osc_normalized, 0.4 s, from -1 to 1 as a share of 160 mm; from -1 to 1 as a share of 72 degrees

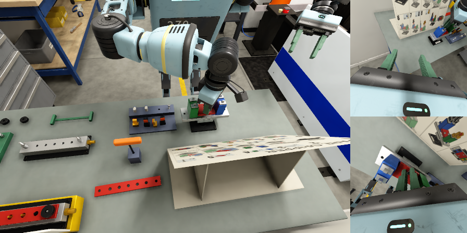R 528 -2 107, 1 -1 -100, 76 -65 1, 9. L 409 338 229, 63 -44 -64, -57 -82 0, 58. Base. Camera 858 -165 566, -56 9 -82, 12 99 2

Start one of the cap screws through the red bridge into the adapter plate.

[0.003, 0.002, 0.006, 0.006, -0.004, -0.706, 0.99, 0.000, 0.000, 0.000, 0.000, 0.000, 0.000, -0.06, 0.000, 0.000, 0.000]
